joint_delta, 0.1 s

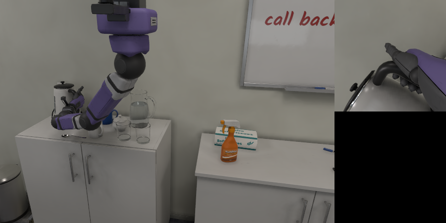R joints 114 36 48 60 16 100, -494 -515 173, -69 -69 22, -69 72 7, 0, tips 65 96 79, 22 39 78, 5 32 71, -11 30 65, -27 33 63. Torso joints 212. Base. Camera 895 263 607, -93 -13 -35, -14 99 1

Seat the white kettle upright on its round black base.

R501501498501501505500t500500500i500521523m500524534r499522534l498518526 B500500500
